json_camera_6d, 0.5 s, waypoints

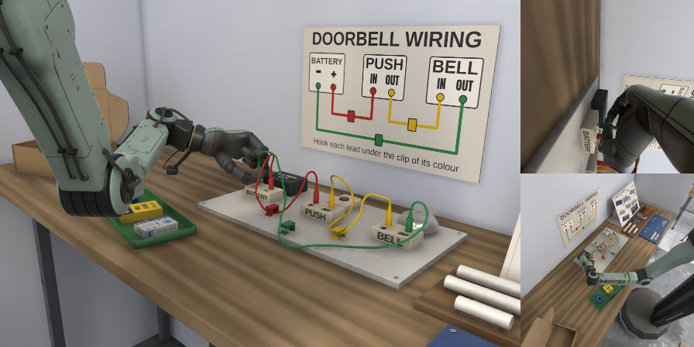R 7 9 1084, 71 64 -31, 63 -37 68, 0, tips 22 43 128, 26 66 130, 8 52 85, -14 48 75. Camera 377, 0 -96 -29
{"arm": {"position": [0.007, 0.009, 1.084], "rotation": [-0.321, 0.677, 0.662, 0.632, -0.367, 0.682], "gripper": 0.000, "thumb": [0.022, 0.043, 0.128], "index": [0.026, 0.066, 0.130], "middle": [0.008, 0.052, 0.085], "ring": [-0.014, 0.048, 0.075]}}

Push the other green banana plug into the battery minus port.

{"arm": {"position": [0.006, 0.027, 1.086], "rotation": [-0.322, 0.678, 0.661, 0.632, -0.366, 0.683], "gripper": 0.000, "thumb": [0.025, 0.063, 0.116], "index": [0.029, 0.047, 0.117], "middle": [0.008, 0.052, 0.078], "ring": [-0.014, 0.050, 0.070]}}
